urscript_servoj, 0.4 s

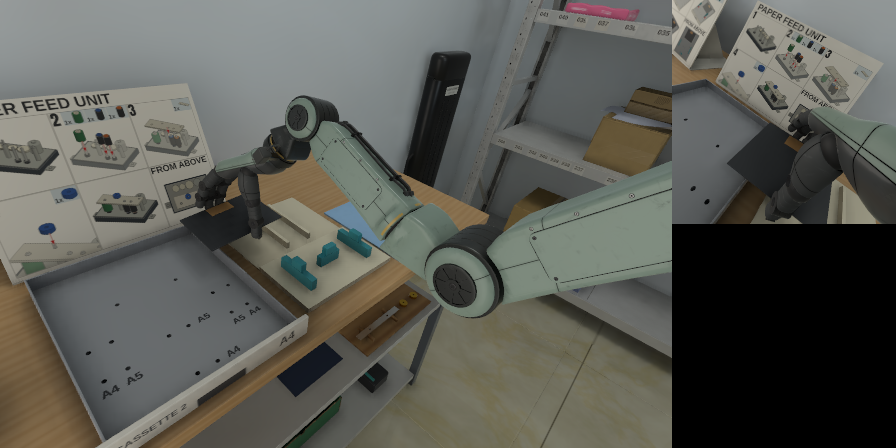R joints -27 33 79 18 -77 -6, 656 396 85, -13 17 -98, 78 63 1, 115, tips 10 -2 149, 27 139 141, 6 135 148, -16 131 144. Torso joints 613. Camera 13 434 507, 78 -31 -55, -30 -95 12
servoj([-0.4698, 0.5820, 1.3814, 0.3055, -1.3501, -0.1086])
rq_move(0)
set_thumb([0.010, -0.002, 0.149])
set_index([0.027, 0.139, 0.141])
set_middle([0.006, 0.135, 0.148])
set_ring([-0.016, 0.131, 0.144])
set_torso([0.613])

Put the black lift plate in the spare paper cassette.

servoj([-0.6341, 0.5895, 1.3663, 0.2128, -1.3010, 0.0425])
rq_move(22)
set_thumb([0.009, 0.005, 0.150])
set_index([0.027, 0.138, 0.141])
set_middle([0.006, 0.132, 0.149])
set_ring([-0.016, 0.127, 0.145])
